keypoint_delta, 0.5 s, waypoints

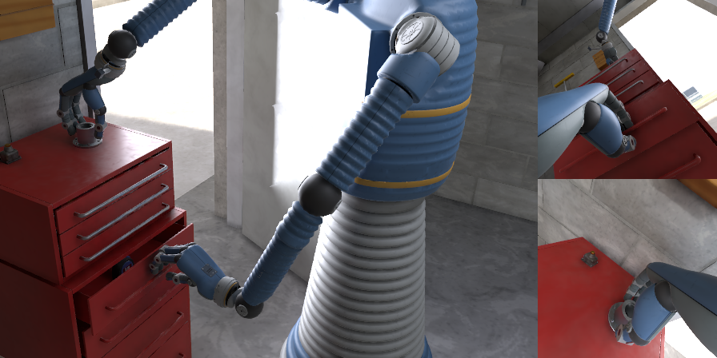R -546 747 1765, 0 100 0, -93 0 37, 66, tips 27 27 198, 37 119 200, 7 119 200, -22 120 194. L -278 1130 1578, -75 50 44, 43 87 -25, 20, tips 27 -51 198, 37 -96 200, 7 -96 199, -22 -97 194. Camera 1173, 1 46 89, 100 -3 0

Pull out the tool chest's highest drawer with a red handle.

R500500500483500506516500493t499509500i500490500m500490500r500490500 L499500501493486503507516494t499490500i500507500m500507500r499504500
